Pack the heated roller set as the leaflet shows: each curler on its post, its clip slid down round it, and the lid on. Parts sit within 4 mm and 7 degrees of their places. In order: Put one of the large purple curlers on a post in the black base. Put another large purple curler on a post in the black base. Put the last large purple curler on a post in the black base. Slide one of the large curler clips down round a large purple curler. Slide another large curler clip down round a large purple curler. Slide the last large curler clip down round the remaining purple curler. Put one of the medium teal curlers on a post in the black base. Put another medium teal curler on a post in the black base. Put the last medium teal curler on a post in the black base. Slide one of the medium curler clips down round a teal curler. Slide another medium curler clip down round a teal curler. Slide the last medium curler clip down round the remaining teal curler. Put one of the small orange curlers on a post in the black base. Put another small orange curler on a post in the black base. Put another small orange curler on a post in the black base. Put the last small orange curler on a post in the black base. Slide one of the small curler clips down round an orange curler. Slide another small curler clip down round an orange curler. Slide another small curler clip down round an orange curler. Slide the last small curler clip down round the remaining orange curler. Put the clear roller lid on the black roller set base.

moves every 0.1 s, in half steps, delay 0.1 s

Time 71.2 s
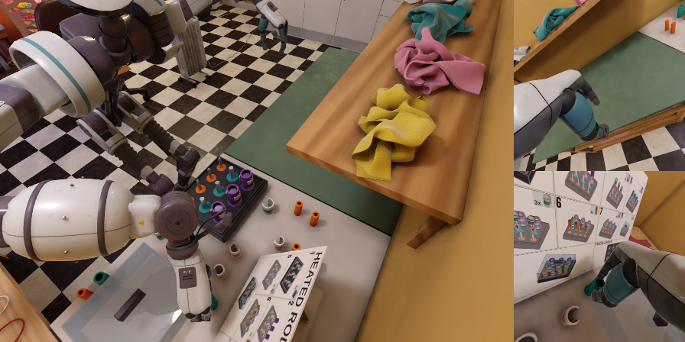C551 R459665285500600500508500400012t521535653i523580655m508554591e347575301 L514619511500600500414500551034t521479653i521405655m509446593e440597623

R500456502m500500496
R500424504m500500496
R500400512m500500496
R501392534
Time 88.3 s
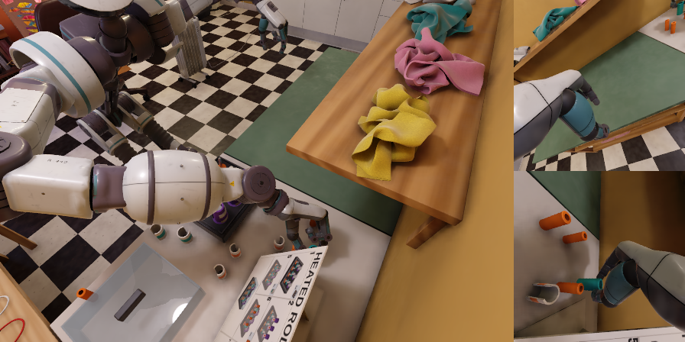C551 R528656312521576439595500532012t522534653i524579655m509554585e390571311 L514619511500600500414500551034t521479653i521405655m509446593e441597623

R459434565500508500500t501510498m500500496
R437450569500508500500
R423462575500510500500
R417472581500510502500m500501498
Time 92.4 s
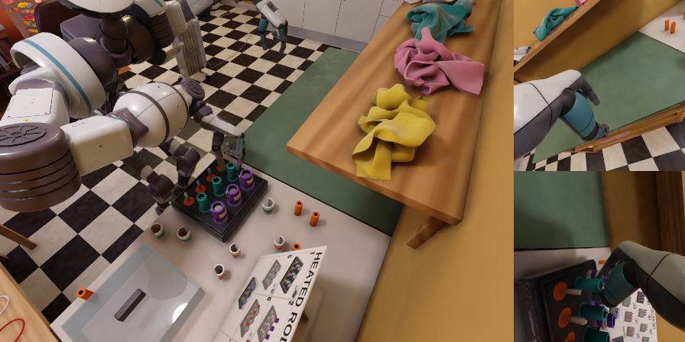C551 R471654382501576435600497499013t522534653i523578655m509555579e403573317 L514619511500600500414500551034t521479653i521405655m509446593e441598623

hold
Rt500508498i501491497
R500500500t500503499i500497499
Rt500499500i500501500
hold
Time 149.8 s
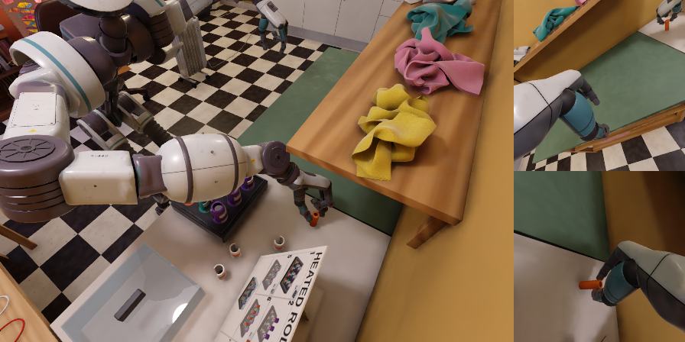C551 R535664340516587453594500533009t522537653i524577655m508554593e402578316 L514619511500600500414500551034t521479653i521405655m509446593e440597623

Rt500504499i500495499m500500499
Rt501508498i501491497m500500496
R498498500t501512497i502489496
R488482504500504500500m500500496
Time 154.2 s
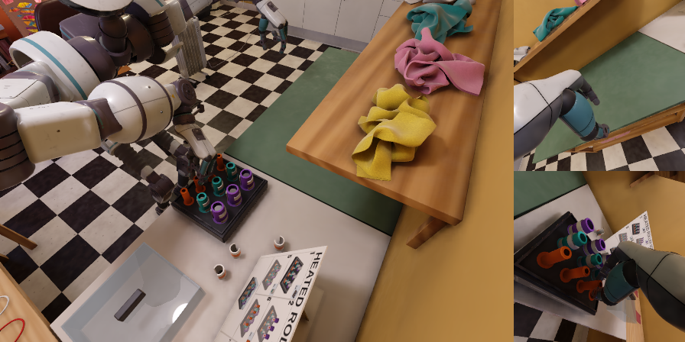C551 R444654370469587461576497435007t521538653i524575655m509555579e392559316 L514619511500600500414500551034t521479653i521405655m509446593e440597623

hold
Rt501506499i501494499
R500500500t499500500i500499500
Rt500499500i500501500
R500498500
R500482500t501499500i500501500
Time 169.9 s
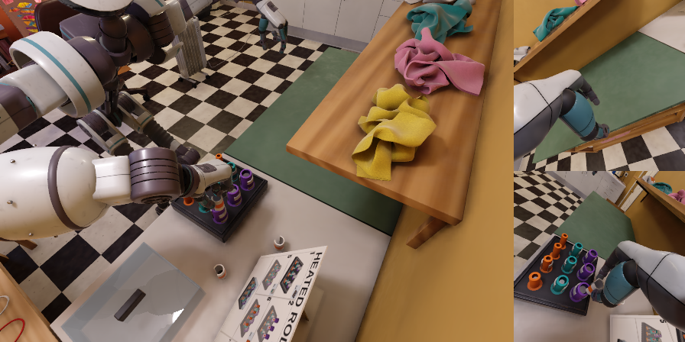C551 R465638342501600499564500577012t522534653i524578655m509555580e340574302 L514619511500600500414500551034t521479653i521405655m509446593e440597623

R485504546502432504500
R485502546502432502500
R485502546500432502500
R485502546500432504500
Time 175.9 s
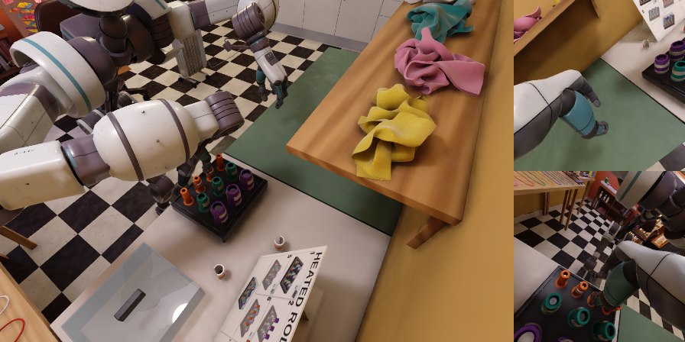C551 R445644374499600500419499558023t522528653i523588655m509554592e381575307 L508633434499600501429499571023t521473653i523412654m509446593e502590570

R461498457502568500500 L472518373498512500500e550504367
R461502455500568500500 L470524373500512500500e544508371
R463498453500566498500 L470520371498512498500e532502367
R463496455500566500500 L468522373498514498500e524510370
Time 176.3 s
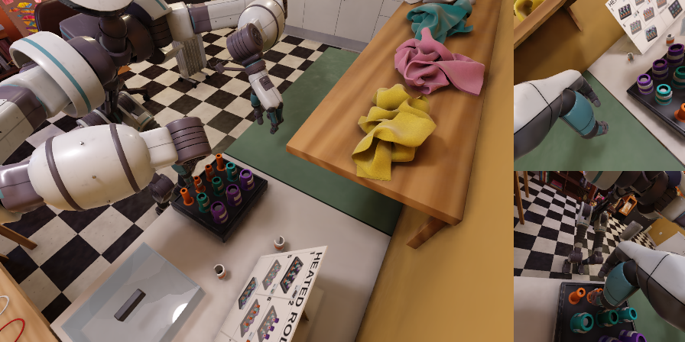C551 R437644365499600500456500590023t522528653i523588655m509554592e357577302 L502637407500600501436499577023t521473653i523412654m509446593e514591542

R463488457500568498500 L466520373498514500500e516510372
R463484457500568498500 L464522375498512500500e508510370
R463480455502566498500 L464520373498512498500e502512374
R461478455502566498500 L462520373498512498500e494510374
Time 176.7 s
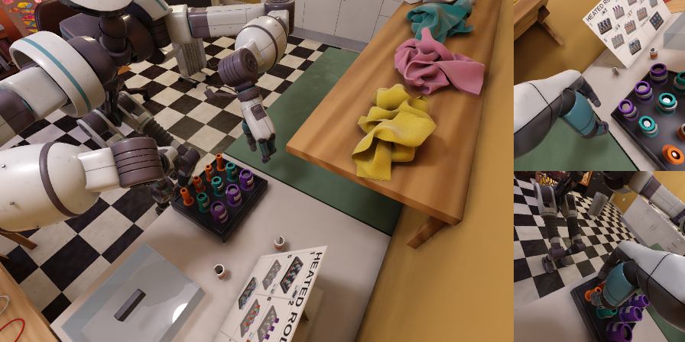C551 R430641356499600500504500600023t522528653i523588655m509554592e330581301 L495641380500600501443499582023t521473653i523412654m509446593e518592514

R461476457500566500500 L460522375498512500500e486512376
R463474457500566500500 L458520375498512500500e480512380
R463474457500566498500 L456522377498514500500e474514384
R463476455500566498500 L454522377498514498500e468514387
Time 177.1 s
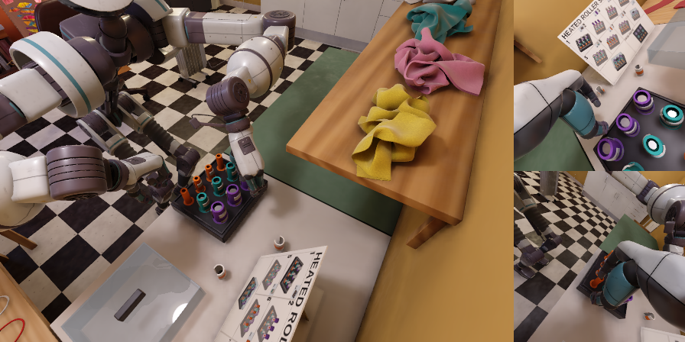C551 R422636347499600500551500586023t522528653i523588655m509554592e306587306 L486646353499600501451499587023t521473653i523412654m509446593e516595487

R463476457498566498500 L452520377496512498500e460514385
R463476457498566498500 L450524377496512498500e454516387
R463476457500568498500 L450530379498512500500e448520391
R463476457500568500500 L452536385498512500500e444522397
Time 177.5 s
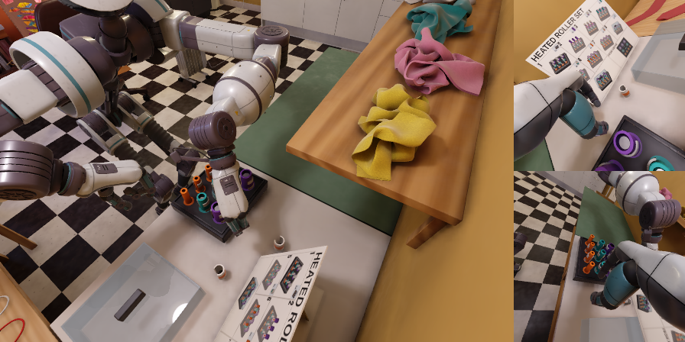C551 R414631337500600500585500552023t522528653i523588655m509554592e286596315 L476651326500600501460499592023t521473653i523412654m509446593e508597461

R463474457500566500500 L456540395496510500500e446524411
R463476457498566500500 L465540419496508498500
R463476459498566498500 L477534444498506498500
R465474459498566498500 L491522470
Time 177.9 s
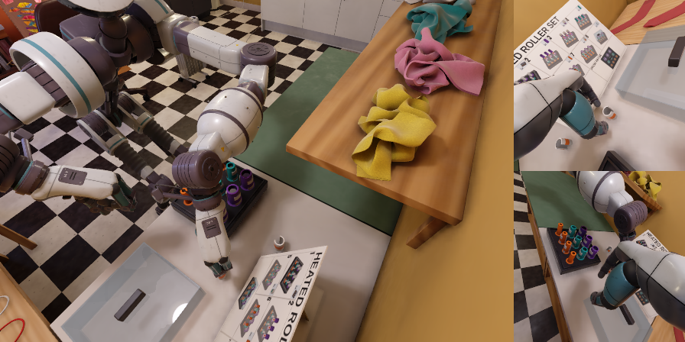C551 R406626328500600501600500505023t522528653i523588655m509554592e274604323 L467659306500600501466499594023t521473653i523412654m509446593e496602441

R465474461498564500500e474508522 L500512490
R469476465498558502500
R475480472498548502500 L504502502498500500500
R484486478498534500500
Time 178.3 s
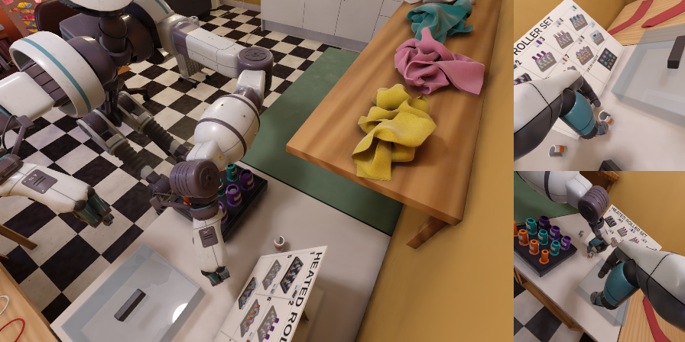C551 R399621320500600500592500461023t522528653i523588655m509554592e268607328 L466661304500600501467499594023t521473653i523412654m509446593e493604438

R490492486500520500500
R496498494500508502500
hold
hold
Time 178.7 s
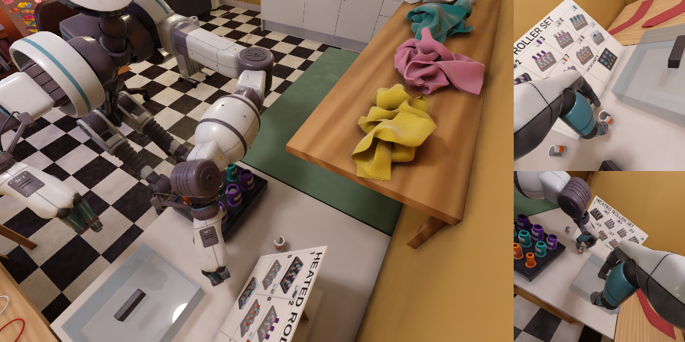C551 R397620317500600500586500449023t522528653i523588655m509554592e268608328 L466661304500600500467500594023t521473653i523412654m509446593e494604438

hold
L502514498t500499500
L502526496t500495500i500503500
R500500500 L502534496
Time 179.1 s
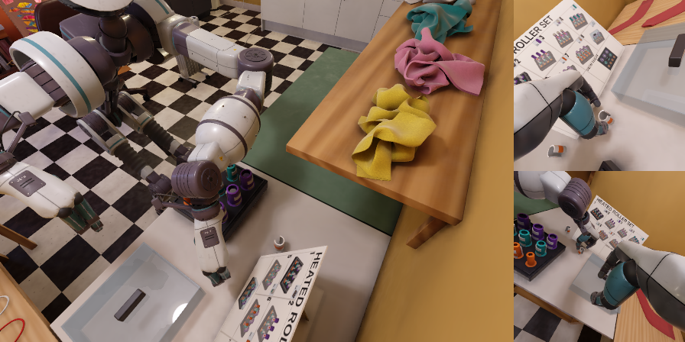C551 R397620317500600500586500449023t522528653i523588655m509554592e268607328 L466662304500600500467500594023t521473653i523412654m509446593e494605438

L502530498t500496500
L502518500t500497500i500503500
L500506502t500497500
Lt500497500i500503500
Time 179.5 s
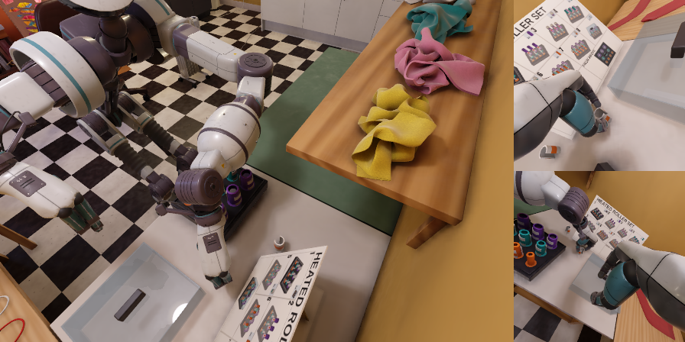C551 R397620317500600500586500449023t522528653i523588655m509554592e268607328 L467668303500600500467500594016t522467653i523415654m509446593e493608438

Lt499497500i500503500
Lt499497500
Lt500501500i500499500
Lt501497499i501503499m500500499
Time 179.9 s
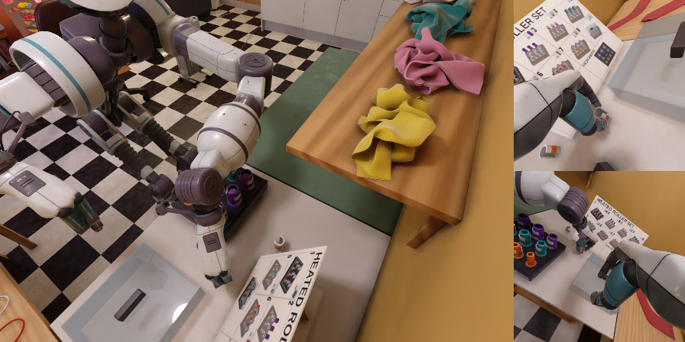C551 R397620317500600500586500449023t522528653i523588655m509554592e268607328 L467668303500600500467500594013t521465653i523417655m509446593e493608438

L500496502t501492498i501508498m500501496
L494484510500498500500t501489498i501510498e506484506
L488464522500496500500t501490498m500500496e512474510
L477434546500490500500i501509498m500500496e522458522
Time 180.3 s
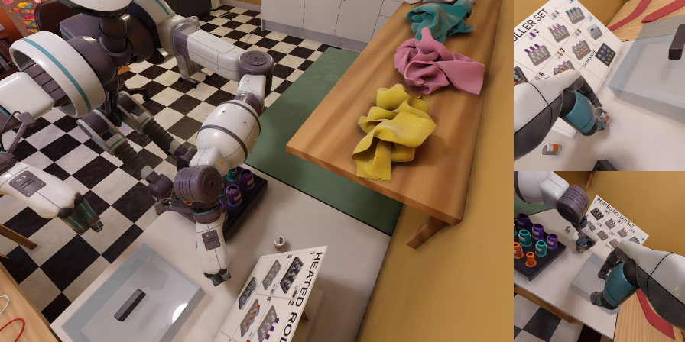C551 R397620317500600500586500449023t522528653i523588655m509554592e268607328 L466666305500600500466500594010t522463653i523419654m509447590e494607439

L465410567500486500500t501490498i502510498m500500496e527448533
L454398591500482500500m500500496e529438539
L446402607502478500500m500500496e527440540
L442424613502478500500e523448538
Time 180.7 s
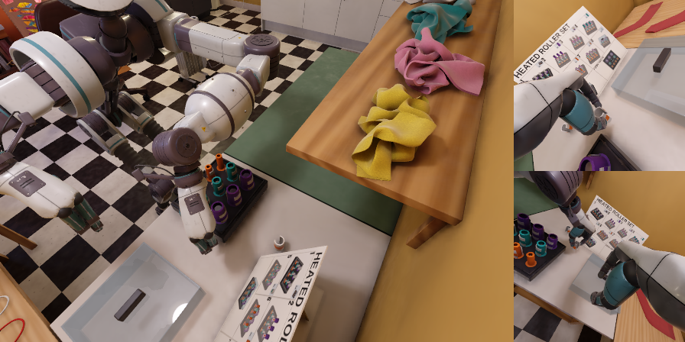C551 R397620317500600500586500449023t522528653i523588655m509554592e268607328 L458647320500600499456501590010t522463653i524419654m509446585e499597446

L442450613502478500500m500500496e519460534
L442476613504476500500e514476524
L444492609504478500500e510486518
L452502593504480500500t501490497m500498498e506486512
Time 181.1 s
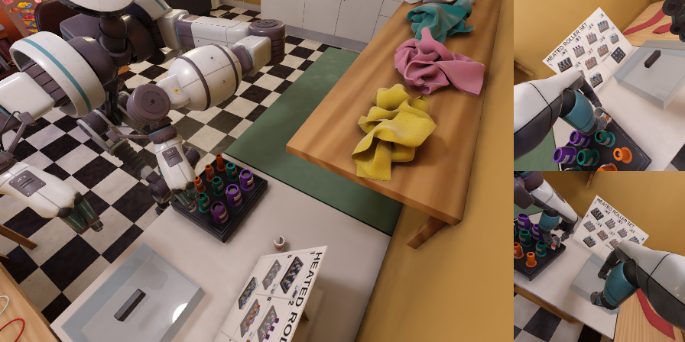C551 R397620318500600500586500449023t522528653i523588655m509554592e268608328 L445638344500600498441501581010t522463653i524419655m509446580e504589454

L463502573504484500500
L475504548504490500500
L486506526
L494506510504498500500
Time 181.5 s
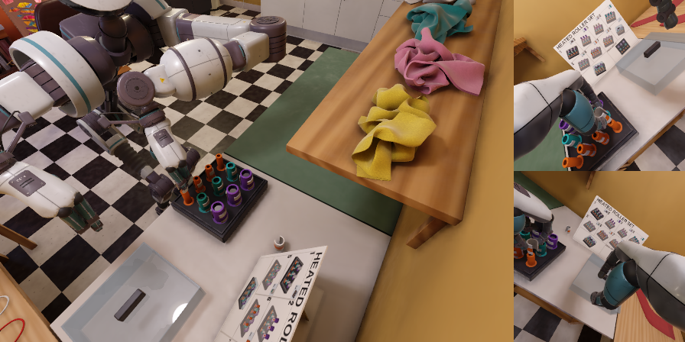C551 R397620318500600500586500449023t522528653i523588655m509554592e268607328 L438638357500600499434501575011t522463653i524419655m509444579e505588456

hold
hold
L498502500
hold
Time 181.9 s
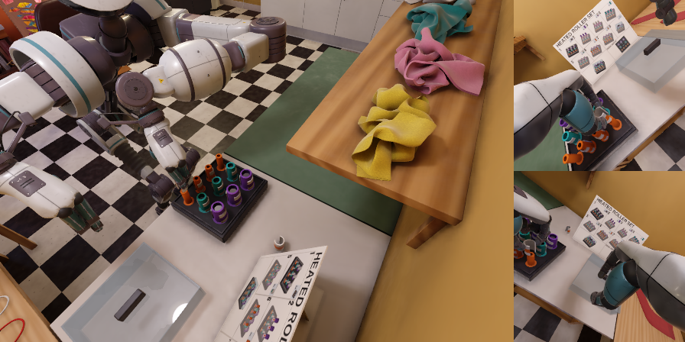C551 R397620317500600500586500449023t522528653i523588655m509554592e268607328 L437639358500600500433500575011t522463653i524419655m509444579e505588456

hold
hold
L498508500500496498500
L496514500498492494500
L496516500
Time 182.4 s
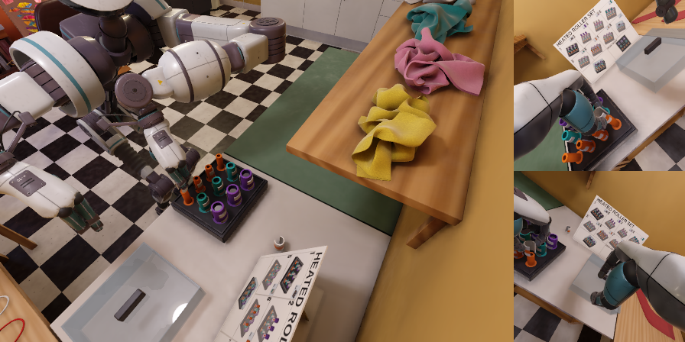C551 R397620318500600500586500449023t522528653i523588655m509554592e268607328 L437640358501600500432501573011t522463653i524419655m509444579e505588455

L498512500
L502514500
L502518500
L500526500
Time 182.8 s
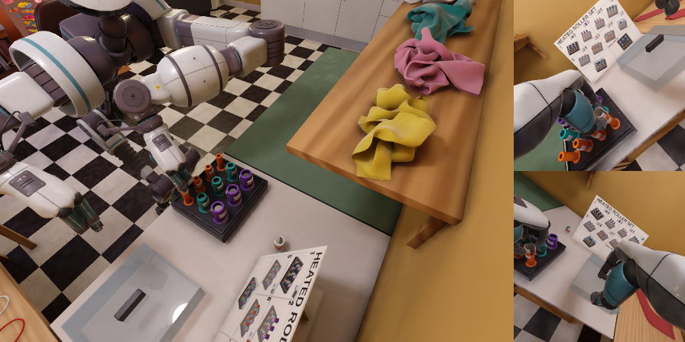C551 R397620318500600500586500449023t522528653i523588655m509554592e268607328 L437643358503600500431502572011t522463653i524419655m509444579e504590453

L500534500e498514498
L500540500e498516498
L500540500e500520498
L500540500e500522498
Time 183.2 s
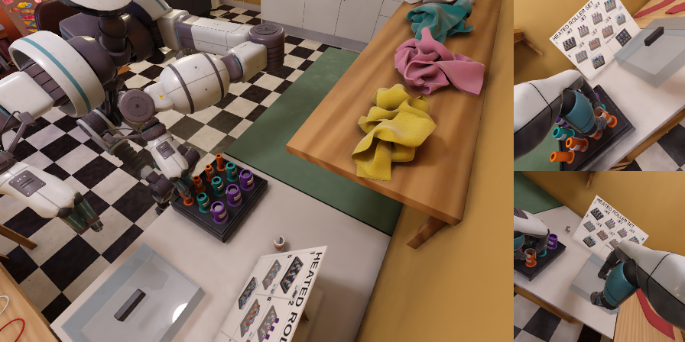C551 R397620317500600500586500449023t522528653i523588655m509554592e268607328 L437651358503600500431502572011t522463653i524419655m509444579e504593453

L500534500
L500524500
L500516502
L500508500
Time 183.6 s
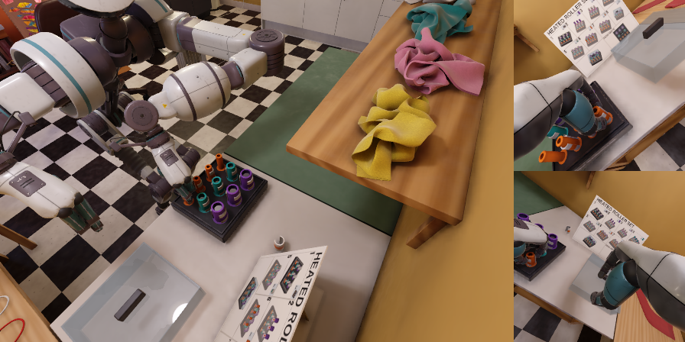C551 R397620317500600500586500449023t522528653i523588655m509554592e268608328 L437657358503600500431502572011t522463653i524419655m509444579e504597453

hold
L500502500
hold
Rt500499500 Lt501493498i500508498
Lt500498500i500503500
L500500500t500501500i500499500
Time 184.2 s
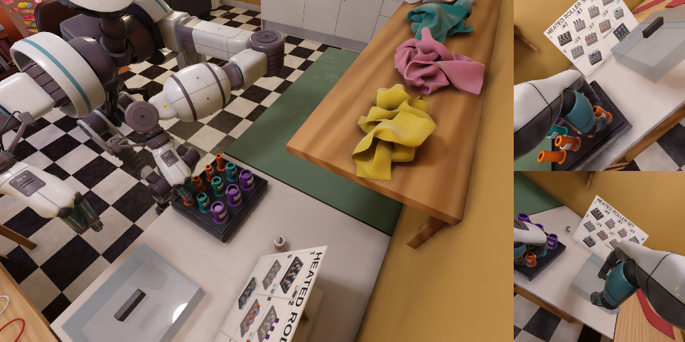C551 R397620317500600500586500449023t522528653i523588655m509554592e268608328 L437658358503600500431502572011t521463653i523419654m509444579e504598453

hold
R502500500 Lt500501500i500499500
R512506500498498500500 Li500499500
R526516502496496502500 L500498500t500503500i500497500
R552528503494490504500i500501500 L502482500t500504500i500496500
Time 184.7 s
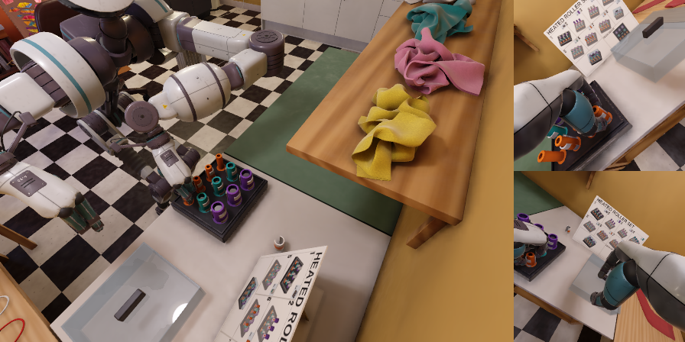C551 R398620317500600500586500450024t521527653i523588655m509554592e269607327 L436657358503600500431502572014t521465653i523416655m509444579e504598453

R578538505490486506500 L506462502t501505500m500501502
R602542506488482506500 L522442512500498500500t500504500i499499500m500501507e512464522
R620544508486478506500 L542436525m500502509e521458544
R628542510484476506500 L569452543500496502500m500501509e537470579
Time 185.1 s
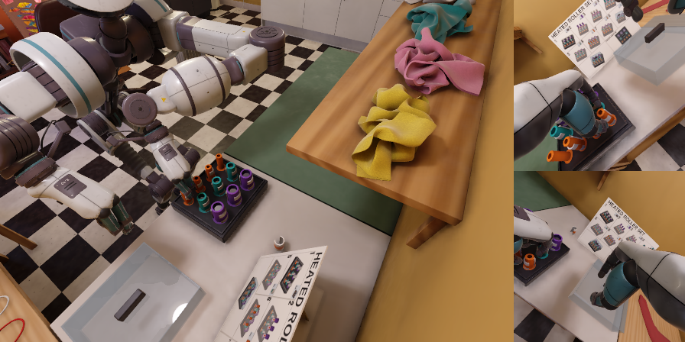C551 R413627318496600493591501458024t521527653i523589655m509554592e280599318 L438650359503600500431502572020t521470653i523413655m509445581e505594455

R630544512482476504500 L595478560500496502500m500500507e546488609
R630546510482478504500 L611496576500494502500m500500503e548504629
R630544510482476502500 L616500584500494502500m500499503e543506645
R630544510482476502500 L612500592502494502500e533506649
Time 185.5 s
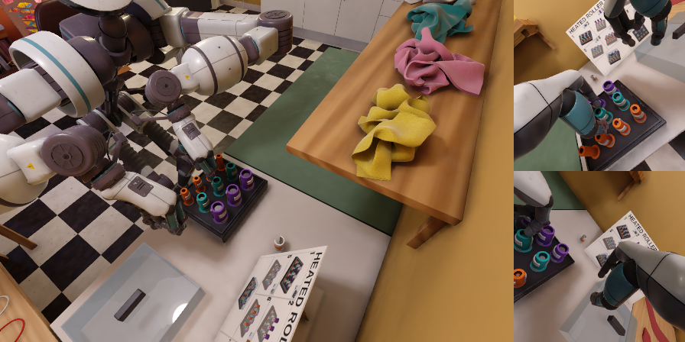C551 R440636320494598481596501474024t521527653i523589655m509554592e307587306 L456644371502600499428502570021t521471653i522413655m509446591e513590476

R628542510482476502500e632478474 L606498596502494500500t500501500e523502650
R626544510482476500500e630488482 L600498598500494500500e513504652
R626546508480476498500e626494490 L594494600500494500500e503500652
R626544508480476498500e626496498 L588486606500494500500e491496652
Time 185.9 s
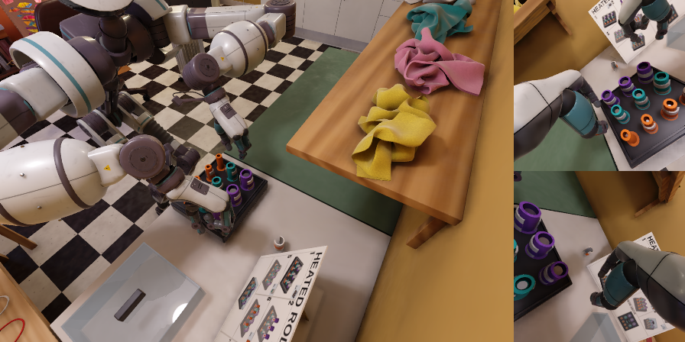C551 R466646321496595468600501491024t521527653i523589655m509554592e336582301 L479644391502600500425502567022t521471653i522413655m509445593e518591508

R624544510482476498500e622502504 L582480610502494500500e483496654
R616544508484478498500e612508506 L574476611502494502500e471494646
R604544506484480496500e600514514 L568472613500494502500e461496647
R582538503488484496500e572516511 L562470617500494500500e451496647
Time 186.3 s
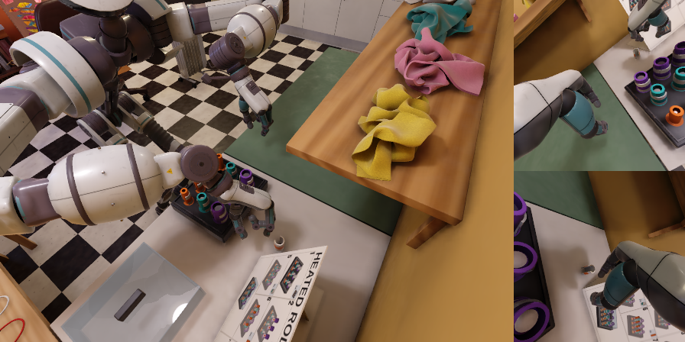C551 R492655323502590456600501507024t521527653i523589655m509554592e362582302 L496640415501600500423501563022t521471653i522413655m509445593e515590541

R556530503492488496500 L556472621502494500500e441494639
R530516501494492498500 L548470625502494502500e431500639
R512504500 L542470627500492502500e422502633
L536474633e408504632
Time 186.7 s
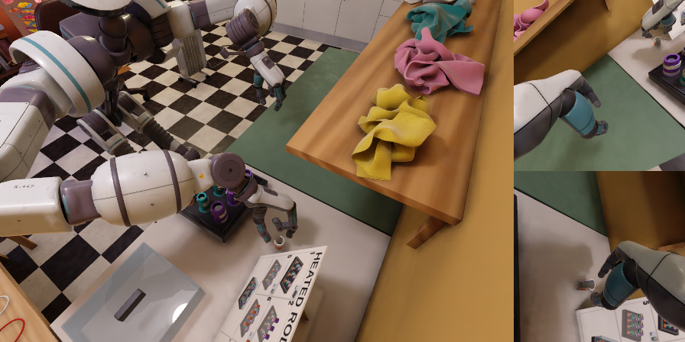C551 R506661323507587451599501516024t521527653i523589655m509554592e374584304 L508634440501600500420501560022t521471653i522413655m509445593e502590571

L530470633502494500500
L524472638502494502500
R498506500 L517476640502494502500
L511472644500494502500
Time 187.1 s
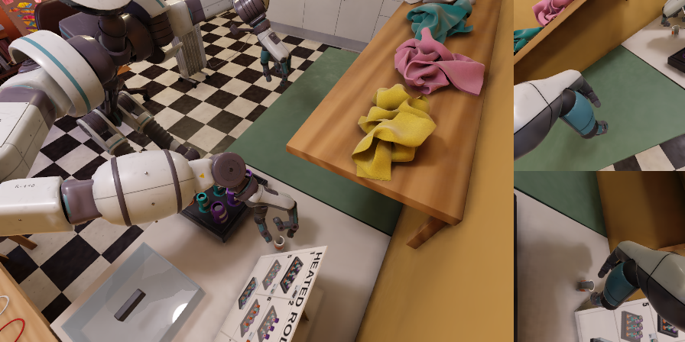C551 R506661324508587451599500516024t521527653i523589655m509554592e374584304 L514628469501600500417501556022t521471653i522413655m509445593e480591598

L505470642500494502500e370520592
L500474630502494500500e381524572
L496478610502494500500e399524552
R502500498 L497484578
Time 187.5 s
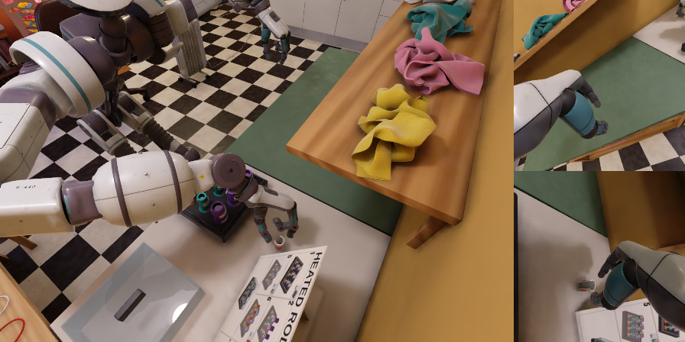C551 R506661324508587451599500517024t521527653i523589655m509554592e374584304 L515622499501600499415501553022t521472653i522413655m509445593e452595618

L499490548502498502500
L502496520
hold
L500500500
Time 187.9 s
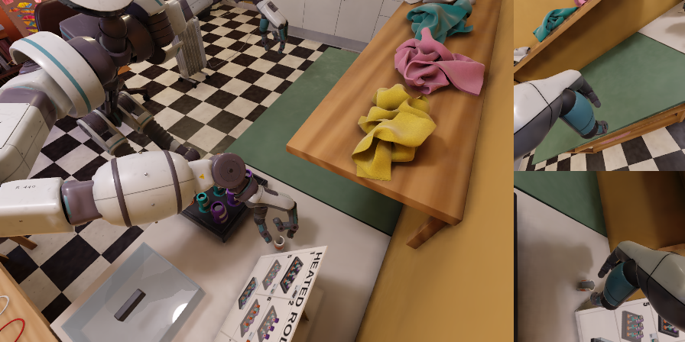C551 R506661323508587450599500517024t521527653i523589655m509554592e374584304 L514619511500600500414500551022t521472653i522413655m509445593e441598623

hold
R500502500t500501500i500498500
R502512498500502500500t500505500i500494500
R504526496500504500500
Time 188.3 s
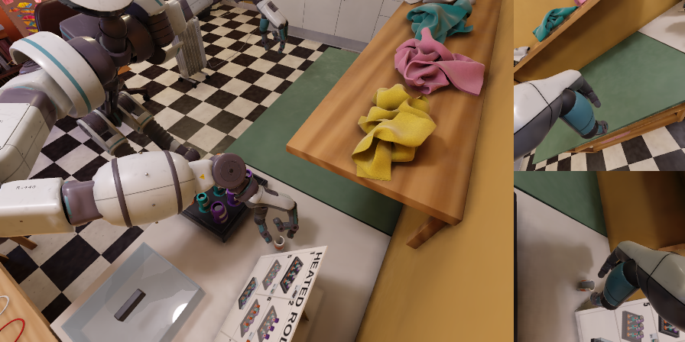C551 R506661323508586450599500516024t521527653i523589655m509554592e374584304 L514619511500600500414500551022t521472653i522413655m509445593e441597623

R504532496t500504500i501494500
R502530498t500503500i501494500
R500516500t500503500i501494500
Rt499504500i500494500
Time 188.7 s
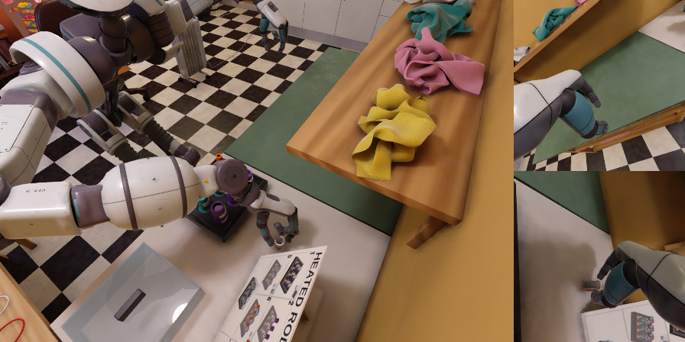C551 R507667323507587450599501515015t522532653i523581655m509554592e376587304 L514619511500600500414500551022t521472653i522413655m509445593e441597623

Rt500501499i500498499
R500502500t501506499i501494498m500500498
Rt502510498i502490497m500499496
R500498502t501512497i501489497
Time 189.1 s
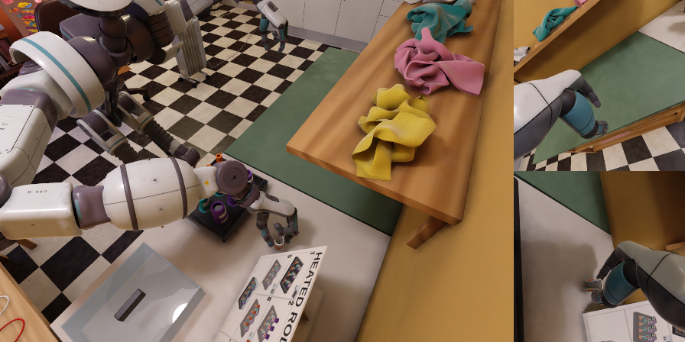C551 R507668323507586450599500515013t521533653i523578655m509554592e376587304 L514619511500600500414500551022t521472653i522413655m509445593e441597623

R494482508500494500500t501512497i501489497m500500496
R486460518500486500500m500500496
R473428536500472500500m500500496e450468491
R459404553500458500500m500500496e434458491 Le502504498
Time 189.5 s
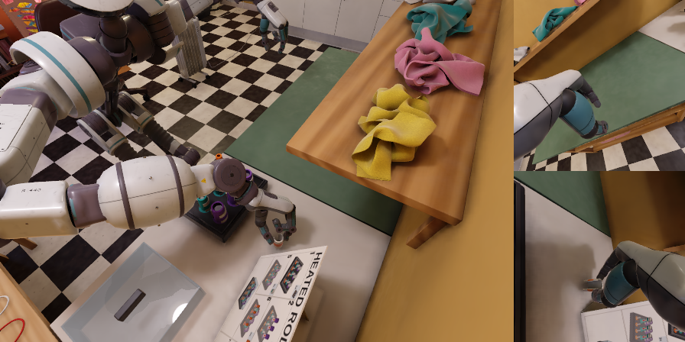C551 R505664325510586451598500519011t521534653i523578655m509554587e373585304 L514619511500600500414500551022t521472653i522413655m509445593e441597623

R447394569502446500500e420450493 Le500502500
R441398577502438500500m500500496e418450497
R437428581502434502500e428466499
R439460581502432502500e438490497 Le498496498
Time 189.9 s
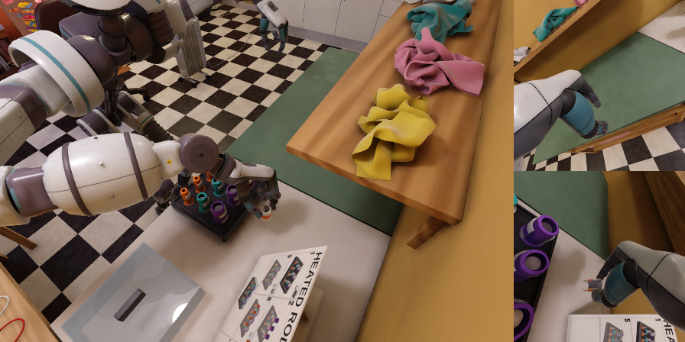C551 R496643338527586457584500554011t521534653i523578655m509554582e358575302 L514619511500600500414500551022t521472653i522413655m509445593e441598623

R441482581502430502500t502511498m500501498e456508497
R441494579502432502500e468524495
R441500581502432502500
R441504581502430502500
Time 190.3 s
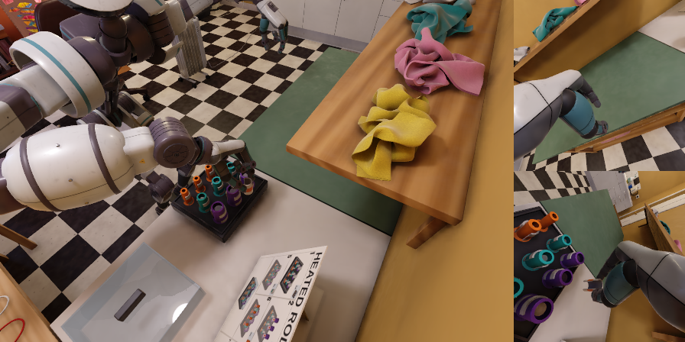C551 R483638356544586474549501587012t521534653i523578655m509555579e347576301 L514619511500600500414500551022t521472653i522413655m509445593e441597623

R443502581502430502500
R443502581502432504500
R445502581502432504500
R447504579502432504500e540520499
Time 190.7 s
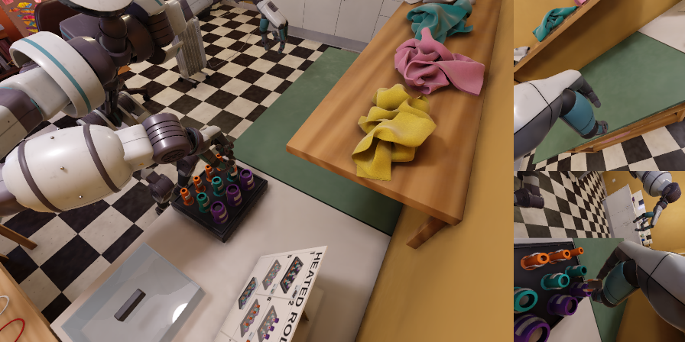C551 R471638374551586498501501600012t521534653i523578655m509555579e346581301 L514619511500600500414500551022t521472653i522413655m509445593e441597623

R455504571502440502500e546518501
R463504559502450502500e542512501
R473504540500466504500e538510503
R484504524500478502500e526504502
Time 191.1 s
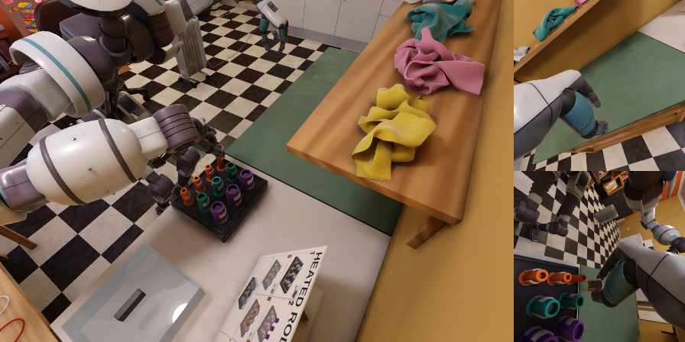C551 R460638390547586520459501591012t521534653i523578655m509555579e354584301 L514619511500600500414500551022t521472653i522413655m509445593e441597623

R492506512
R498506504
R500504500500500502500
hold
